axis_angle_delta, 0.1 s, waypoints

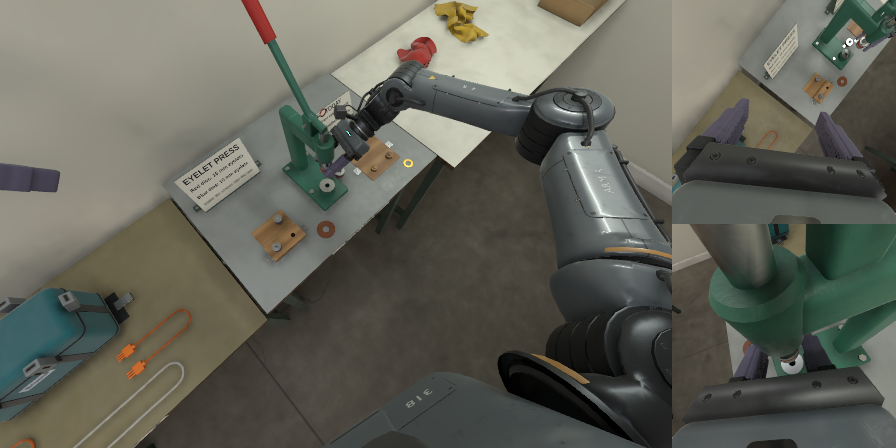R 575 -193 161, -2 81 -59, 100 3 0, 46. L 571 249 470, 29 -31 -90, -72 -69 1, 94. Base. Camera 209 -27 750, 32 -17 -93, -48 -88 0

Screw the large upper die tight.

right position: 0.0 -0.1 0.0; rotation: 0.00 -0.01 -1.00 21.9
left position: 0.0 0.0 0.0
base: 0.0 0.0 0.0
